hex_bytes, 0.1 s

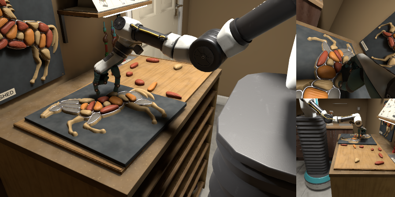R -157 402 815, -6 100 -3, -91 -6 -40, 32, tips 15 14 124, 15 79 125, 7 44 74, -10 40 66, -21 39 59. Base. Camera 471, -1 47 88, 100 1 0

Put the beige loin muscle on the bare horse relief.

81080F7F1800800800AA2800800800800800800800800800800800800800800800800800800
